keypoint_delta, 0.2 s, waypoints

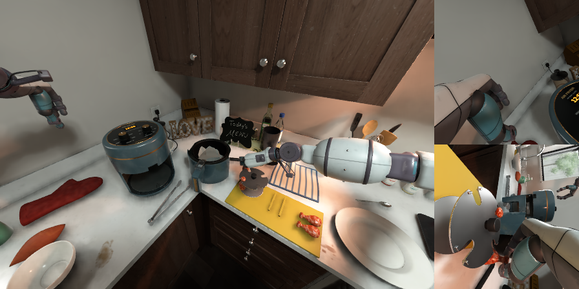R 155 530 581, -18 65 74, -97 0 -23, 9, tips 22 36 154, 24 76 155, 9 55 85. L -549 218 462, -13 97 21, 51 25 -82, 49, tips 22 -23 153, 30 -93 154, 6 -93 154. Base. Head 0 36. Camera 1548, 0 59 81, 100 0 0

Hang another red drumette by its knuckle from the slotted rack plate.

R505505470493500497512500502t501505499i501494498m500500500 L499500500499498504503500496t500500500i500500500m500500500 B500500500
